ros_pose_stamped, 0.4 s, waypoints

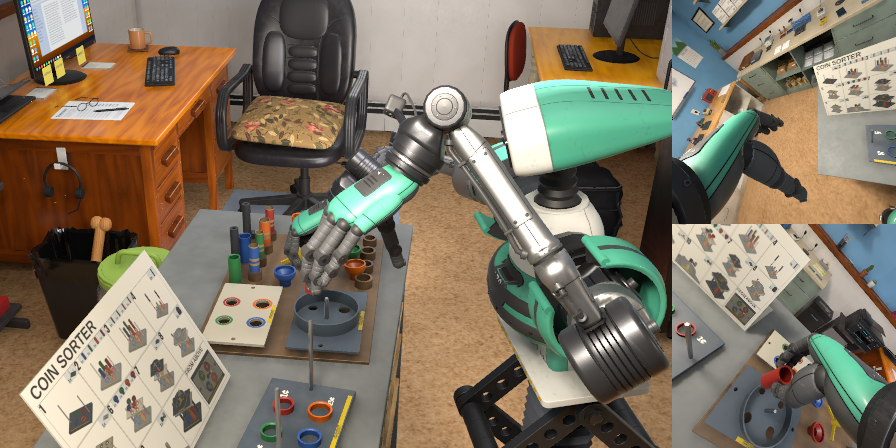R 437 -179 195, -1 0 -100, 99 -11 -1, 22, tips 16 27 124, 24 64 126, 6 65 125, -10 43 55, -22 42 51. L 425 331 481, 0 -1 -100, -96 -26 0, 96, tips 15 12 123, 21 -106 124, 4 -106 125, -13 -107 122, -28 -104 102. Base. Camera 548 1185 977, -10 -89 -45, -99 11 1
right_pose: {position: {x: 0.4366, y: -0.1790, z: 0.1948}, orientation: {x: -0.743, y: -0.669, z: 0.004, w: 0.004}}
right_gripper: {position: 0.0220}
right_thumb: {thumb_x: 0.0157, thumb_y: 0.0275, thumb_z: 0.1242}
right_index: {index_x: 0.0237, index_y: 0.0639, index_z: 0.1257}
right_middle: {middle_x: 0.0064, middle_y: 0.0651, middle_z: 0.1251}
right_ring: {ring_x: -0.0105, ring_y: 0.0433, ring_z: 0.0554}
right_little: {little_x: -0.0220, little_y: 0.0418, little_z: 0.0505}
left_pose: {position: {x: 0.4250, y: 0.3306, z: 0.4808}, orientation: {x: 0.795, y: -0.607, z: 0.003, w: 0.001}}
left_gripper: {position: 0.0960}
left_thumb: {thumb_x: 0.0151, thumb_y: 0.0120, thumb_z: 0.1231}
left_index: {index_x: 0.0211, index_y: -0.1057, index_z: 0.1242}
left_middle: {middle_x: 0.0040, middle_y: -0.1062, middle_z: 0.1253}
left_ring: {ring_x: -0.0125, ring_y: -0.1069, ring_z: 0.1215}
left_little: {little_x: -0.0281, little_y: -0.1044, little_z: 0.1022}
base: {forward: 0.0000, left: 0.0000, turn_left: 0.000}

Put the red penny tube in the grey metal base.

right_pose: {position: {x: 0.4879, y: -0.0334, z: 0.1957}, orientation: {x: -0.758, y: -0.653, z: 0.002, w: 0.000}}
right_gripper: {position: 0.0073}
right_thumb: {thumb_x: 0.0167, thumb_y: 0.0413, thumb_z: 0.1204}
right_index: {index_x: 0.0227, index_y: 0.0562, index_z: 0.1234}
right_middle: {middle_x: 0.0062, middle_y: 0.0596, middle_z: 0.1230}
right_ring: {ring_x: -0.0107, ring_y: 0.0436, ring_z: 0.0552}
right_little: {little_x: -0.0216, little_y: 0.0418, little_z: 0.0505}
left_pose: {position: {x: 0.4249, y: 0.3309, z: 0.4805}, orientation: {x: 0.795, y: -0.607, z: 0.003, w: 0.002}}
base: {forward: 0.0000, left: -0.0001, turn_left: 0.000}
